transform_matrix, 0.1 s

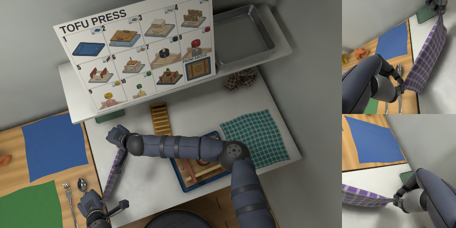R 612 30 127, 1 0 -100, 80 60 1, 0, tips 13 40 125, 17 51 125, 6 45 62, -10 43 56, -22 42 51. L 435 169 129, 0 0 -100, -95 -30 0, 0, tips 15 -40 123, 17 -54 124, 7 -45 63, -10 -43 56, -22 -42 51. Base. Camera 350 -80 1180, 27 -12 -96, -38 -92 1
right matrix: -0.597 0.802 0.008 0.612 0.802 0.597 0.003 0.030 -0.002 0.009 -1.000 0.127; gripper: 0.000; thumb: 0.013 0.040 0.125; index: 0.017 0.051 0.125; middle: 0.006 0.045 0.062; ring: -0.010 0.043 0.056; little: -0.022 0.042 0.051
left matrix: 0.303 -0.953 0.005 0.435 -0.953 -0.303 0.001 0.169 0.001 -0.005 -1.000 0.129; gripper: 0.000; thumb: 0.015 -0.040 0.123; index: 0.017 -0.054 0.124; middle: 0.007 -0.045 0.063; ring: -0.010 -0.043 0.056; little: -0.022 -0.042 0.051
base: 0.000 0.000 0.000

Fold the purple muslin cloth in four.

right matrix: -0.590 0.807 0.011 0.605 0.807 0.590 0.011 0.020 0.002 0.015 -1.000 0.118; thumb: 0.017 0.056 0.119; index: 0.019 0.037 0.120; middle: 0.006 0.045 0.063; ring: -0.010 0.043 0.055; little: -0.021 0.042 0.051
left matrix: 0.311 -0.950 0.007 0.428 -0.950 -0.311 0.006 0.159 -0.004 -0.008 -1.000 0.118; thumb: 0.016 -0.048 0.120; index: 0.018 -0.046 0.121; ring: -0.010 -0.042 0.056; little: -0.021 -0.041 0.051
